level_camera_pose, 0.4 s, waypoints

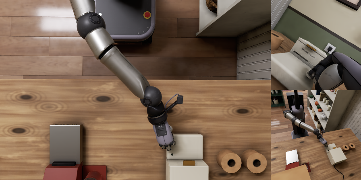R 140 885 -199, 38 79 -48, 4 -54 -84, 0, tips 18 37 67, 15 40 104, 5 37 62, -8 34 55. Camera 939, 1 100 -2, 100 -1 0
R535721200538579452504446416000t500500500i500500500m500500500r500500500

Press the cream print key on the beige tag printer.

R535723200538579452504446416000i499500500
